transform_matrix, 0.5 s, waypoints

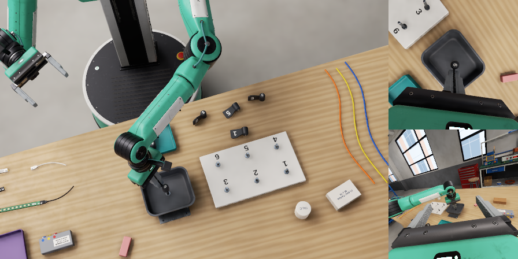R 550 -187 329, 77 63 -7, 62 -78 -10, 110. L 789 71 79, 19 24 -95, 76 -65 -1, 3. Camera 1344 182 1599, -43 1 -90, 14 99 -5
right matrix: 0.117 0.624 0.773 0.550 -0.030 -0.775 0.631 -0.187 0.993 -0.097 -0.072 0.329; gripper: 0.110
left matrix: 0.621 0.760 0.193 0.789 0.722 -0.650 0.236 0.071 0.305 -0.007 -0.952 0.079; gripper: 0.003

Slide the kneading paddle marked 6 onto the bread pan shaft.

right matrix: 0.116 0.624 0.772 0.550 -0.030 -0.775 0.631 -0.187 0.993 -0.096 -0.071 0.329
left matrix: 0.621 0.759 0.196 0.790 0.721 -0.651 0.235 0.072 0.306 -0.004 -0.952 0.072; gripper: 0.000
